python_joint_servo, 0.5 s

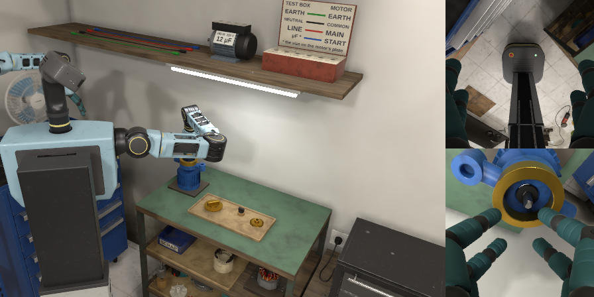R joints -12 79 14 104 73 -79 -64, 452 -487 203, 27 -6 -96, 24 97 0, 35, tips 18 -25 131, 19 26 131, -19 22 131, -19 -22 131. L joints 144 8 -131 79 -31 81 -44, 473 42 416, 0 0 -100, 0 -100 0, 112, tips 19 66 131, 19 -66 131, -19 -66 131, -19 66 131. Torso joints 812. Base. Camera -1115 -222 1038, 86 -23 -46, -24 -97 4
right.servo_j([-0.214, 1.387, 0.237, 1.824, 1.283, -1.383, -1.116])
right.gripper.move(0.035)
right.move_thumb(0.018, -0.025, 0.131)
right.move_index(0.019, 0.026, 0.131)
right.move_middle(-0.019, 0.022, 0.131)
right.move_ring(-0.019, -0.022, 0.131)
left.servo_j([2.512, 0.133, -2.293, 1.386, -0.545, 1.411, -0.773])
left.gripper.move(0.112)
left.move_thumb(0.019, 0.066, 0.131)
left.move_index(0.019, -0.066, 0.131)
left.move_middle(-0.019, -0.066, 0.131)
left.move_ring(-0.019, 0.066, 0.131)
torso.move(0.812)
base.move(0.000, 0.000, 0.000)

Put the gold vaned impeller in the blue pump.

right.servo_j([-0.516, 1.002, 0.800, 1.954, 1.051, -1.692, -1.108])
right.gripper.move(0.031)
right.move_thumb(0.018, -0.023, 0.131)
right.move_index(0.019, 0.023, 0.131)
right.move_middle(-0.019, 0.023, 0.131)
right.move_ring(-0.019, -0.023, 0.131)
left.servo_j([2.513, 0.133, -2.293, 1.387, -0.546, 1.411, -0.772])
